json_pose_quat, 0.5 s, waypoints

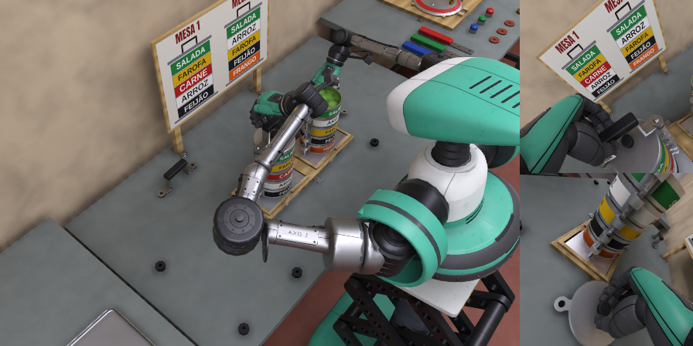R 564 -347 32, 0 0 -100, -6 100 0, 20, tips 15 27 125, 21 61 126, 4 62 126, -12 61 122, -27 68 109. L 489 41 280, 16 -7 -99, -98 7 -16, 19, tips 16 -28 124, 22 -62 126, 5 -62 125, -12 -61 121, -27 -58 110. Base. Camera -93 790 1201, 41 -50 -76, -77 -64 0
{"right": {"position": [0.564, -0.347, 0.032], "rotation": [0.000, -0.031, 1.000, 0.001], "gripper": 0.020, "thumb": [0.015, 0.027, 0.125], "index": [0.021, 0.061, 0.126], "middle": [0.004, 0.062, 0.126], "ring": [-0.012, 0.061, 0.122], "little": [-0.027, 0.068, 0.109]}, "left": {"position": [0.489, 0.041, 0.280], "rotation": [0.035, -0.677, 0.731, -0.078], "gripper": 0.019, "thumb": [0.016, -0.028, 0.124], "index": [0.022, -0.062, 0.126], "middle": [0.005, -0.062, 0.125], "ring": [-0.012, -0.061, 0.121], "little": [-0.027, -0.058, 0.110]}, "base": [0.000, 0.000, 0.000]}

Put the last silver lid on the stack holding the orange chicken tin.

{"right": {"position": [0.565, -0.347, 0.031], "rotation": [-0.002, -0.026, 1.000, 0.005], "gripper": 0.001, "thumb": [0.016, 0.043, 0.120], "index": [0.021, 0.051, 0.123], "middle": [0.004, 0.058, 0.124], "ring": [-0.012, 0.054, 0.122], "little": [-0.027, 0.056, 0.109]}, "left": {"position": [0.489, 0.041, 0.282], "rotation": [0.038, -0.677, 0.731, -0.078], "gripper": 0.005, "thumb": [0.017, -0.046, 0.119], "index": [0.020, -0.051, 0.123], "middle": [0.005, -0.058, 0.124], "ring": [-0.013, -0.058, 0.120], "little": [-0.028, -0.059, 0.110]}, "base": [0.000, -0.001, 0.000]}
